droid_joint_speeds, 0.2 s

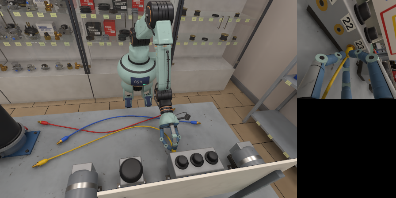R joints -7 44 109 10 -47 56, 671 59 913, 91 -1 -41, 19 -88 44, 8, tips 0 -11 145, 13 7 146, -10 4 146. Torso joints 278. Base. Camera 953 -136 1480, -71 17 -68, 17 98 7

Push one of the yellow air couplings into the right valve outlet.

[0.08, -0.11, 0.15, -0.32, 0.01, 0.14, 0.78, 0.000, -0.047, 0.010, 0.042, 0.029, 0.014, -0.052, 0.030, 0.016, 0.000, 0.000, 0.000, 0.00]
